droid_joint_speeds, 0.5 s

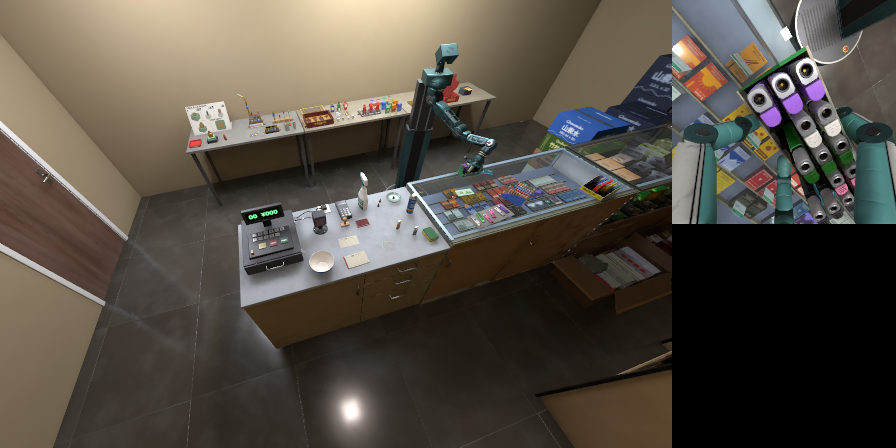R joints -32 59 41 -37 -100 -108, 572 246 29, -17 -3 -99, -65 76 8, 71, tips 0 -39 152, 47 27 153, -34 20 152. Torso joints 762. Base. Camera 2134 -774 1236, -66 -2 -75, 0 100 -4

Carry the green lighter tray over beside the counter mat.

[0.00, -0.01, 0.00, 0.00, 0.01, 0.01, 0.63, 0.000, 0.000, 0.000, 0.000, 0.000, 0.000, 0.000, 0.000, 0.000, 0.055, 0.000, 0.000, 0.000]
